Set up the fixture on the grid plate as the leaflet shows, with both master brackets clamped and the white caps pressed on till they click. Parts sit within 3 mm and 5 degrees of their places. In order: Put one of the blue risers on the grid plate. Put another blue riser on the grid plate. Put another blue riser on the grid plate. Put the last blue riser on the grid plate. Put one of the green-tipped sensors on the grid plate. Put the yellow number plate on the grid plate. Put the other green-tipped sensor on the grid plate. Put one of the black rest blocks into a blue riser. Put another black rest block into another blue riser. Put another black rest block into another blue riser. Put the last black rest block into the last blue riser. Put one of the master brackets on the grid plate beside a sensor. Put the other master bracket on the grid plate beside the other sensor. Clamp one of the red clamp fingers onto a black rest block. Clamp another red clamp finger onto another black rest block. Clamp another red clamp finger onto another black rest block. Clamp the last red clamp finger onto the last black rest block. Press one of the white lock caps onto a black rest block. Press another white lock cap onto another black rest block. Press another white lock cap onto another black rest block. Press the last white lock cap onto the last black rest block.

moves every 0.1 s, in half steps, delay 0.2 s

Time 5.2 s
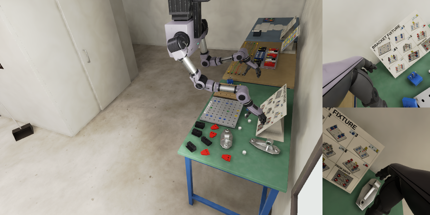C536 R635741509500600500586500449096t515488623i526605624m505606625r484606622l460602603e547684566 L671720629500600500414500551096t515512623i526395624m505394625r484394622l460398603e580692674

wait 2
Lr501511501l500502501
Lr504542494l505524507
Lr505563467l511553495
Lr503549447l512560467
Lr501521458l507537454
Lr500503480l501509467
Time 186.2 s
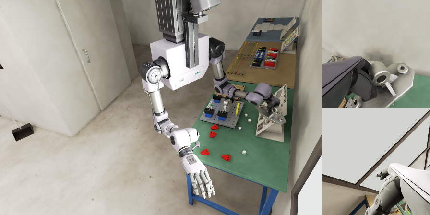C536 R513686358511584447539447425096t515488623i526605624m505606625r484606622l460602603e471694468 L650714498500600500408500461012t515467624i522440625m505440625r488458556l472460551e582690552

B440481562
B437480565
B437480564
B439480563
B440480562
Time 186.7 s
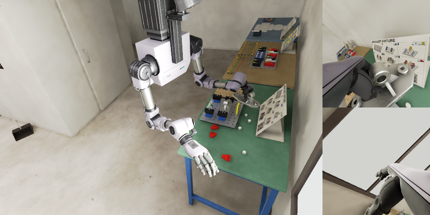C536 R521686381521584450554447435096t515488623i526605624m505606625r484606622l460602603e457694480 L626714547499600500418499443012t515467624i522440625m505441625r488457556l472460551e548690586

B447483555
B454486547
B462489538
B472492528
B484495517
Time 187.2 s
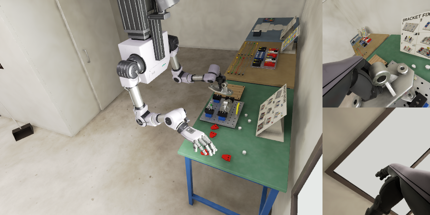C536 R524686406532584456567447448096t515488623i526605624m505606625r484606622l460602603e440694489 L590714590499600500432499427012t515467624i522440625m505441625r488457556l472460551e506690612

hold
hold
hold
hold
hold
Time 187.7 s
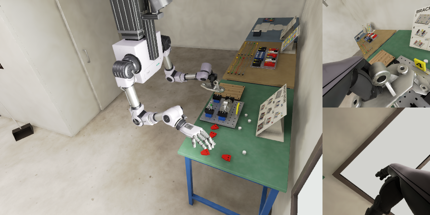C536 R524686412534584458570447452096t515488623i526605624m505606625r484606622l460602603e435694490 L580714600500600500436500423012t515467624i522440625m505441625r488457556l472460551e494690616

hold
L504494507500506500500
L506494516500514500500
L510492525500522500500
L512494528500526500500
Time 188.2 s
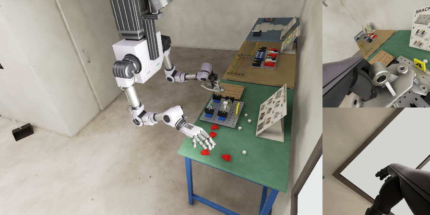C536 R523686412534584458570447452096t515488623i526605624m505606625r484606622l460602603e435694490 L580714600499600500435500424012t515467624i522440625m505441625r488457556l472460551e495689618

L512504528500530500500
L510514525498534500500
L507524520498536500500
L507530514499536498500m500518491
L504536509498536500500
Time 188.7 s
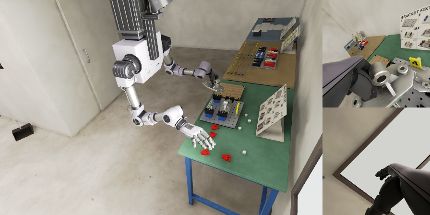C536 R523686412534584458570447452096t515488623i526605624m505606625r484606622l460602603e435694490 L583716607499600500418499443012t515467624i522440625m505441625r488457556l472460551e494680637

L502536507500536500500
L502536507500536498500
L503536505499536498500
L503536505498538500500
L503536503500536500500
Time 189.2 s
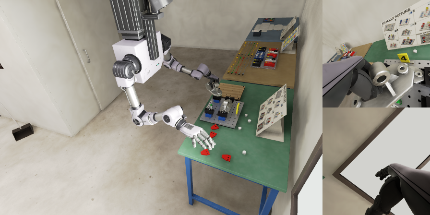C536 R523686412534584458570447452096t515488623i526605624m505606625r484606622l460602603e435694490 L584727609499600500404500472012t515467624i522440625m505441625r488457556l472460551e491672648

L501536502500536500500
L501538502498536500500
L501536502498536500500
L502536500498536500500
L502536500500536500500
